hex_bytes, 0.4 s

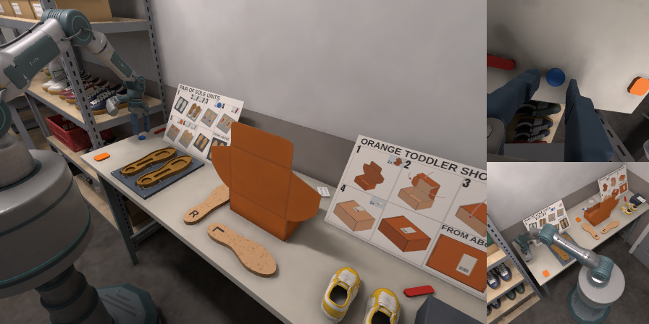R -543 569 1152, -12 98 -15, -59 -20 -78, 46. Base. Camera 613, 0 54 84, 100 -1 0

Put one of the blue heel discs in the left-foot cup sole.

8147F38858008008007BD800800800
